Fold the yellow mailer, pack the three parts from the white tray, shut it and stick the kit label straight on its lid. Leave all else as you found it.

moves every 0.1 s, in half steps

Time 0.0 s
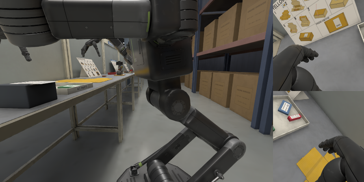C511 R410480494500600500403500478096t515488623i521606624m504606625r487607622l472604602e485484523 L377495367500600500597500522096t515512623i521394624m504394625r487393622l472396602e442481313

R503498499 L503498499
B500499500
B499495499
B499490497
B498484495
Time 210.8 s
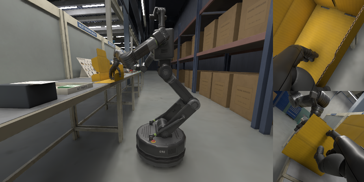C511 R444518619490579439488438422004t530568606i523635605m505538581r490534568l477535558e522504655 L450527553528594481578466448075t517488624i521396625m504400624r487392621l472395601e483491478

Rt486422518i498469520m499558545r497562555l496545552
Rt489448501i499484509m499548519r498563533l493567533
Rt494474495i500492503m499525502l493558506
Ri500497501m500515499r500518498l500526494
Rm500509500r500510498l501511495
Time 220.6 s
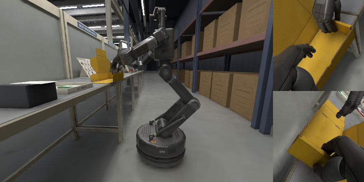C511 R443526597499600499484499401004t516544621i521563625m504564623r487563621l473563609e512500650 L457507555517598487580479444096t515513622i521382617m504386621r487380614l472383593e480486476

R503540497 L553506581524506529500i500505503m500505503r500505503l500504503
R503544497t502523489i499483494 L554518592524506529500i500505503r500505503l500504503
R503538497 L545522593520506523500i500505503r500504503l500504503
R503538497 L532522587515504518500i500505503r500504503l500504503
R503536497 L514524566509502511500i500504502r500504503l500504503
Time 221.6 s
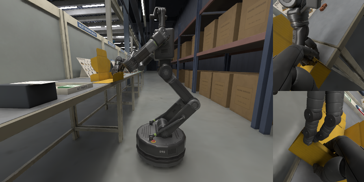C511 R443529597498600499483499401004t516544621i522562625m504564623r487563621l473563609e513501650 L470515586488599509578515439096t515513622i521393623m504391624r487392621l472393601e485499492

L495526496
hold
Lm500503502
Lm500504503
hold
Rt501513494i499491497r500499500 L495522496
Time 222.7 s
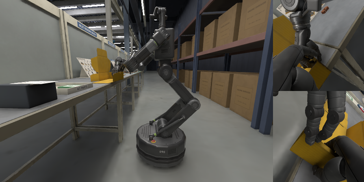C511 R444532596499600500484500401009t515540622i521562624m504566623r487565621l473566609e513501649 L470516585484598512577520439096t515513622i521393623m505391624r487392621l472394601e486499490

R500514500t500487501i501512501m500509501r500508500l500508500 L495524496
R499508502t500476502i500521502m500515502r500512501l500512500 L495514496
R500502500t500471502i500530501m500519502r500517501l500514501 L495504496
R499498497t500477501i500535500m500520502r500515501l500514501 L494496498m499506503
R499486496t500488500i500530497m500521500r500510500 L496486486
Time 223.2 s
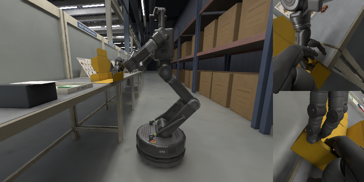C511 R444531597500600500484500401065t515510624i521594624m504586625r487585622l472584610e513501649 L469515586487599510577516439096t515513622i521393623m504394627r487392621l472394601e485499492

R500462494i500511498m500518499 L499472460
R501440492500502500500i500492501m500506499l500503499 L499462434m499502499
R501430492i500486503m500495501 L498462417m500497497
R502428494500502500500i500488502m500490501 L491472406m500496497e508472408
R501428496m500491501l500501500 L484478398m501496498
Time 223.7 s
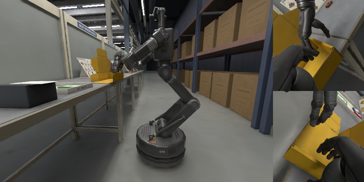C511 R443516596500600500482500402067t515507624i521588625m504592625r487587622l472588609e509497650 L468507567489599508578514439096t515513622i521393623m503394625r487392621l472394601e485494477

R499434496m500493500 L477482393498502499500
R500444494 L473484392498508499500
R501460492 L467488396496516501500
R501476490 L460490400495524503500
R501488490 L455490403494530504500
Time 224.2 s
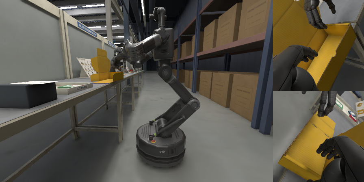C511 R443505594500600500482500402064t515507624i521587625m504586625r487587622l472589609e504492650 L459504540489599507569513429096t515513622i521393623m504393624r487392621l472394601e496481448

R499494489 L453490402494530504500
R497494489 L454490411494530504500
R497496484501500504500 L458492429494532504500
R494498481502500507500 L464492450494534506500
R491502478501500509500 L470492465492536506500
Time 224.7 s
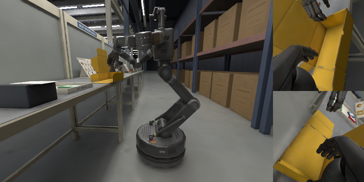C511 R441505590497600501482500402064t515507624i521587625m504586625r487587622l472589609e503492648 L448502521486599505545511411096t515513622i521393623m504393624r487392621l472394601e507468433

R489502475501500509500 L474494477492538506500
R489504475501500511500 L475494481492538506500
R487502475503500511500 L475494481492538506500
R489502475503500511500 L475492481492536506500
R490502473503500511500 L475494479492536506500
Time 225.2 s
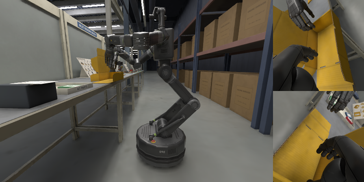C511 R437506583488599503482501402064t515507624i521587625m504586625r487587622l472589609e501492644 L441501515483598503513506401096t515513622i521393623m504393624r487392621l472394601e504468436

R490502473501500511500 L475494481492538506500
R489502475501500511500 L475492481492538506500
R489502475501500511500 L473492480492538506500e472494520
R492502480501500509500 L478494484494530506500
R497500491 L490496492
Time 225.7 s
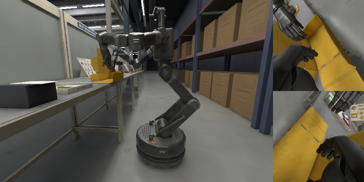C511 R434507577480598504482501402064t515507624i521587625m504586625r487587622l472589609e500493640 L434500510479598504483500401096t515513622i521393623m504393624r487392621l472394601e497467440

hold
L504496501500500500500
hold
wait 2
R502498501
R504496501 L501498503
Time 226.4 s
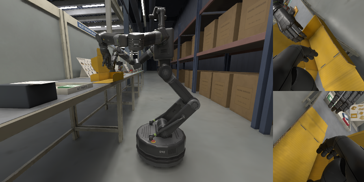C511 R434507576480598504482500402064t515507624i521587625m504586625r487587622l472589609e500493640 L434499510479598504483500402096t515513622i521393623m504393624r487392621l472394601e497467441

L503498505
hold
R503498503
hold
hold
Lt509491502i501494498m500506501r500506501l500504502
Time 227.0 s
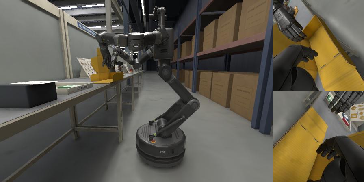C511 R435506577480598504482500402064t515507624i521587625m504586625r487587622l472589609e500493640 L434499510479598504483500402096t515513622i521393623m504393624r487392621l472394601e497467441

Lt516478502i502487494m500517501r500515503l500512506
Lt513465503i503491496m499517501r499517503l496514507
Lt506465501i502494497m498510503r496517502l496515506
Lt501463494i502494496m499516498r497517500l497515504
Lt501462487m501516498r499517499l498515503
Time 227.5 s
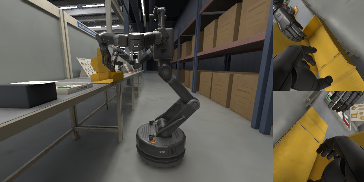C511 R435506577480598504482500402064t515507624i521587625m504586625r487587622l472589609e500493640 L434499510479598504483500402051t530465623i524381618m503416626r484418623l468416610e497467441

Lt501464483i501494496m502516497r501516498l500515502
Lt501468478i501494496m501515496r502516497l502515501
Lt501474477m501515495r502515496l504514500
Lt500479479i500494496m500514494r502515495l505513499
Li500494496m500514493r502514494l505513498
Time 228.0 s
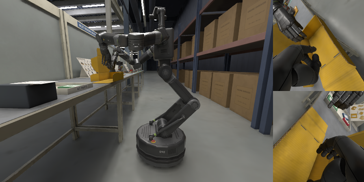C511 R435506577480598504482500402064t515507624i521587625m504586625r487587622l472589609e500493640 L434499510479598504483500402000t531423595i525379617m505438619r487440619l471436611e497467441

Li500494496m500513492r502513493l505513497
Li501494496m500512492r502513492l505513496
R502504501 L497498495494494498500t504500499i501494496m501511491r502512491l505512495
R500518500 L487500481489482494500i501494495m501511490r502511491l504512494
R498528499 L480502470484474490500t505500499i500494496m501510490r502510490l505511494
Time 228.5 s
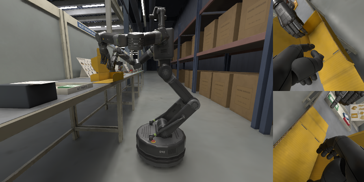C511 R434509576480598504482500402064t515507624i521587625m504586625r487587622l472589609e501494640 L432500507482598497491496401000t535417588i525371612m506459604r490462605l475457605e496467441

R498530499 L478504465483470488500t504500498i500494495m500509489r501510490l507511493
R498528499 L478502465483470488500t504500498m500508489r501509489l507510493
R499530497 L480502466483470488500t504500498i501495495m500507489r501508489l508506494
R501530498 L477502467482470490500t504500499i501495495m500506489r501507488l507500497
R501530498 L477504467482470490500t495501502i501495495m500504490r501505490l504500497
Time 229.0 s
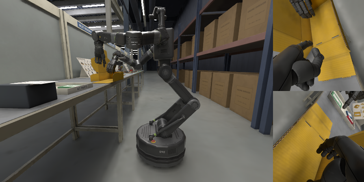C511 R433517576480598504482500402064t515507624i521587625m504586625r487587622l472589609e503497639 L426501497496598479516480403000t541416585i526363604m506471587r492475587l481468597e493464443

R498530499 L478502465482470490500t491500503i501493493m500502492r500502492l504501497
R498530499 L478502465483470488500i500495494m500500494r500500494l504501496
R498528499 L478504465483470488500m500499495r500500495l504501496
R498530499500502500500 L478504465482470490500m500498496r500499495
R498530499 L477508469482474490500m500498496r500499495l504501496
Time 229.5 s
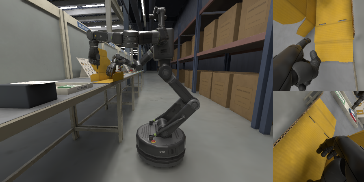C511 R432525575480598504481500402064t515507624i521587625m504586625r487587622l472589609e505499638 L421503487514593466538464415000t531416588i526357597m506470578r492475578l483470593e488462447

R501528498 L472518476486478491500m500498496r499499495l504501496
R502524501 L465538486489484494500m500498496r499499495l504500496
R502520501 L454564499m500498496r499498495l504500496
R501516503 L453578509m500497496r500498496l504500496
R501514503 L460582512m500497497r500498496l504500495
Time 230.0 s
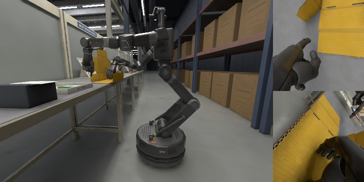C511 R432531575480598504481500402064t515507624i521586625m504586625r487587622l472589609e506501637 L410517485521590462544457421000t531416588i526357597m506467571r492472571l484471588e481465457

R501510503 L474574508499500502500m500497497r500498496l504500495
L488568504m500497497r499498496l504500495
L506548500m500497497r499498496l504501495e505516497
Ri500501501 L524522498m500497497r499498496l503500495
L536502493i501500500m500497497r499497496l503500495
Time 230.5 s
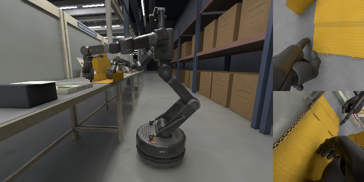C511 R432531574480598503482499402064t515507624i521586625m504586625r487587622l472589609e506502637 L410529485520590462544457421000t531416588i525355595m506462567r491469565l484472582e481470460

L542500493i503502502m500498497r499497497l503500495
L540500492i504504504r500497497l502500495
Ri500502500 L540500492i505505505r500497497l502500495
R503512503 L531488496i507506507r500497497l502500495
R503518503 L513466500i507506507l501500495
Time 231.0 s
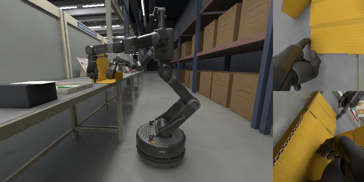C511 R432531574480598502481499402064t515508624i521587625m504586625r487587622l472589609e506502637 L419529483520591463545458421000t531416588i527358598m506460564r491464559l484472576e488471451

R503520505 L503442503i507505505l500500496
R503522505 L510426501i500500499r499499500l500500496
L525420496i496496496l500499496
R503522505t500499501 L536416493i495495495l501499496
L532432494i496497497l501499496
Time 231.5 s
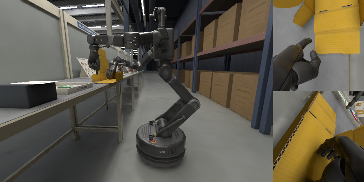C511 R432531574479598502481498402064t515508624i520586625m504586625r487587622l472589609e507502637 L424509482520591462544458421000t531416588i528358598m506460564r490462558l483472569e490465446

Rt500499501 L517464499l500499496
Li499499499l500499496
L497498503l500498497
Ri502502500 Ll500498497
L497500503502502501500l500498497
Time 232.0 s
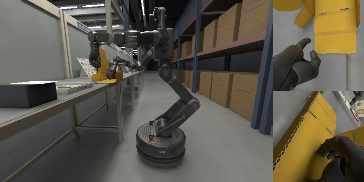C511 R432531574479598503481499402064t515508625i520586625m504586625r487587622l472589609e506502637 L425507482520590462544457421000t531416588i527356597m506460564r490462558l481469564e491463445

L487502508513506504500l500498497
Rt500498500 L474504514525512508500l500498497
L469504517530514512500l500498497e503506499
L468506519530514512500l500498497
Rt500498499i502502501 L467506516530514512500l500498497
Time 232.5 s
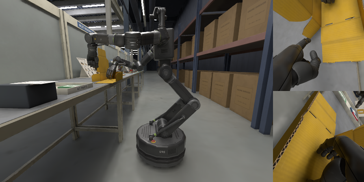C511 R432531574479598503481499402064t515508625i521586625m504586625r487587622l472589609e506502637 L419508486509598482538479410000t531416588i527356597m506460564r490462558l480467559e491465445

L466508518532516513500l500498497
L467508516532516513500l500498497
L466508518532516513500l500497497
Rt500500501 L465508522528514511500
L463506530526512511500
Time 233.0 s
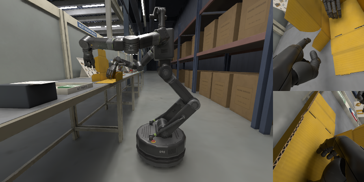C511 R432531574479598502481498402065t515506624i521586626m504586625r487587622l472589609e507502637 L409511492498600508526508404000t531416588i527356597m506460564r490462558l479463555e489470449

L459504545517508506500l500499499
Rt500501500 L458502562
Ri501501500 L468500570
Rt500505500i500498500m500499500 L487498563
Rt500510500i500495500m500497500 L513498538
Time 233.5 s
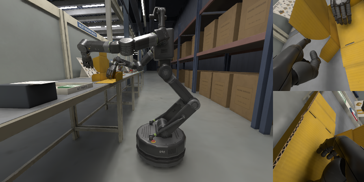C511 R432531574479598502481498402065t515507624i521587625m504586625r487587622l472589609e506502637 L402511506497599513523514404000t531416588i526357597m506460564r490462558l479462554e481472461

Rt500509500m500498500 L533498515
Rt500507500i500496500 L544498496i502499498e534506455
Rt501504500i500497500m500501500 L547498491i504499498
Rt501502500i500499500 L549498491i508498497
Rt501501500 L549496493i511497495
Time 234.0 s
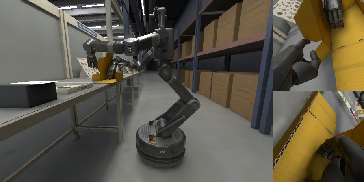C511 R432531574479598502481498402061t514509624i521585625m504585625r487587622l472589609e506502637 L413512504497599513525513404000t531416588i524358598m506460564r490462558l479462554e489474451

Rm500501500 L549496504i513495493
Rt501500500i500500501 L544494515i513494492
L515494513i513494492
R499522508504502499500i499504501 L480494502i513494491
L465496484i510494490
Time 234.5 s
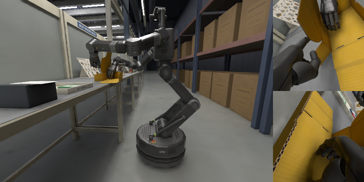C511 R433531574479598501482498402059t514509624i521581625m504586625r487587622l472589609e507502637 L416511504497599513524514404000t531416588i536353592m506460564r490462558l479462554e492474447

L465498465i501497495
L473500449i489502503
L480500447i487505508
Rt502499500 L488502466i492504507
R498522506 L493500489i499503504
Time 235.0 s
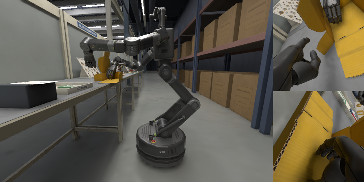C511 R433531574479598502482498402060t514509624i521581625m504586625r487587622l472589609e507502637 L411511494497599514523514404000t531416588i525355596m506460564r490462558l479462554e490473449

hold
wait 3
L497500501
L496502501
L493502502
hold
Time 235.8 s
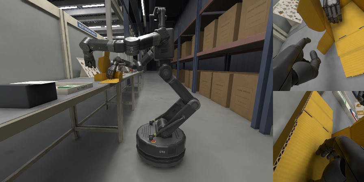C511 R433531574479598501482498402060t514509624i521581625m504586625r487587622l472589609e507502637 L411511493496599513523514404000t531416588i527357597m506460564r490462558l479462554e489473450

hold
hold
L537488498500488500500e546494452
L578474494502476501500
L606466493504470501500
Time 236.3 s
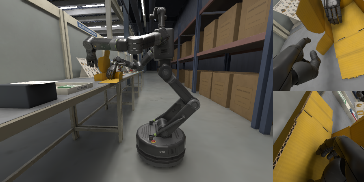C511 R432531574479598502482498402060t515509624i521581625m504586625r487587622l472589609e507502637 L418509493495599513531514406000t531416588i527357597m506460564r490462558l479462554e497471442

L608464498504470501500
L599466512504472501500
L587468529506474502500
L562470561508476503500
L540474589508478503500
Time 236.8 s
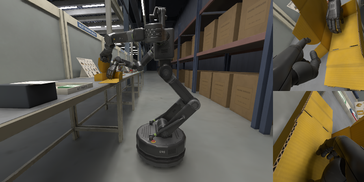C511 R433531574479598502482498402060t514509624i521581625m504586625r487587622l472589609e507502637 L441500498489598515552519417000t531416588i527357597m506460564r490462558l479462554e520460426

L519478608508482503500
L509478613508482503500
L493484608506482502500e435546544
L477488600502484501500e421546558
L454488569499490497500
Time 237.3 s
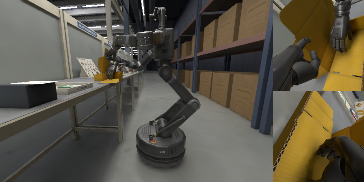C511 R433531574479598502482498402060t514509624i521582625m504586625r487587622l472589609e507502637 L442496525484597517564523427000t531416588i527357597m506460564r490462558l479462554e506469435

L435484531497496497500
L425482504492498493500
L425482498487498487500
L427484503482490484500i499499500
L436492508480482483500i497500500
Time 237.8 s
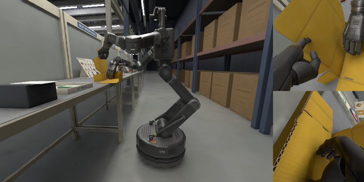C511 R432531574479598502482498402060t514509624i521582625m504586625r487587622l472589609e507502637 L427492528491599510568514428000t531416588i528357597m506460564r490462558l479462554e490470448

L482494504490492492500i496499500
L536494493503510503500i495500499
L566502467508520507500i497499499
L564514441505522504500
L548524425500522500500i502500500
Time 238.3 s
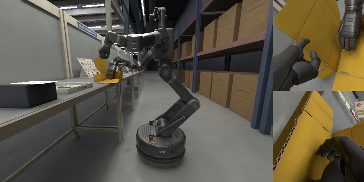C511 R432531574479598502482498402060t514509624i521582625m504586625r487587622l472589609e507502637 L432492523493599507564510424000t531416588i523356596m506460564r490462558l479462554e495469442

L535528421497522497500i503501500
L510532421491520495500
L488536418488518492500i502500500
L477538416484520490500
L474538415484520490500
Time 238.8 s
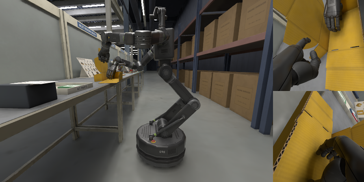C511 R432531574479598502482498402060t514509624i521582625m504586625r487587622l472589609e507502637 L435500501498600500549501413000t531416588i527357596m506460564r490462558l479462554e505466434

L475538418484518490500
L475538418484518490500e490496505
L483526444487514494500
L491510478
hold
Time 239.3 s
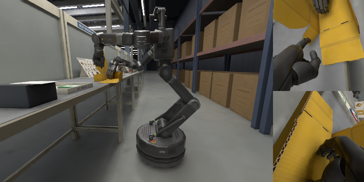C511 R432531574479598502482498402060t514508624i521581625m504586625r487587622l472589609e507502637 L431508484504599490537489408000t531416588i527357597m506460564r490462558l479462554e504466435

hold
hold
hold
L464528501498502499500
L430558502496504499500
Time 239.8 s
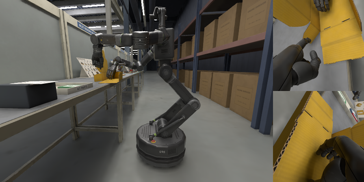C511 R432531574479598502482498402060t514509624i520582625m504586625r487587622l472589609e507502637 L428509484504599489537489408000t531416588i527357597m506460564r490462558l479462554e502467436

L414574511494506498500
L415570522494504498500
L420564538
L428560550
L447556558
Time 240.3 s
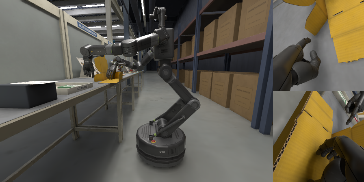C511 R432531574479598502482498402060t514509624i521581625m504586625r487587622l472589609e507502637 L408527490506599487534486407000t531416588i527357597m506460564r490462558l479462554e485474456

L467548561
L483532556
L497516546
L520506515
L542502489e534506448
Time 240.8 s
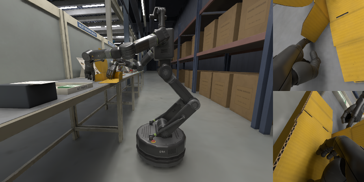C511 R432531574479598502482498402060t515509624i521582625m504586625r487587622l472589609e507502637 L406534501505599486535485407000t531416588i525357597m506460564r490462558l479462554e481478464

L556500472e546502433
L560502478i503500500e546502439
L560502484i506499499
L554498489502502501500i507499498
L550496496
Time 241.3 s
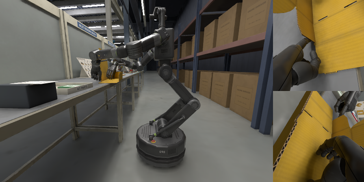C511 R432531574479598502482498402060t514509624i521582625m504586625r487587622l472589609e507502637 L421534496504599487535487407000t531416588i531356596m506460564r490462558l479462554e493478449

L551498505i501500499
L556498521i496500500
L560498535i492501502
L556498553i489504505
L542498563i491504505
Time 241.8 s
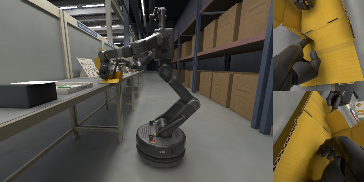C511 R432531574479598502482498402060t514509624i521581625m504586625r487587622l472589609e507502637 L436533504504599487535487407000t531416588i521359599m506460564r490462558l479462554e501478442

L524498573i497503504
L506498578i506499500
L487500578501496498500i512496495
L475502574501490498500i512496495
L475500561500480500500i512497494e468510538
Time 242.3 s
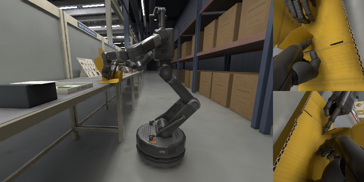C511 R432531574479598502482498402060t514509624i521582625m504586625r487587622l472589609e507502637 L435533523505599488539487409000t531416588i530360601m506460564r490462558l479462554e494482450

L485500546499470502500i509496494
L489500534499464502500i502495494
L496502526500464500500i492495494
L526500504500472500500i489495494
L556498477500482500500i488495493
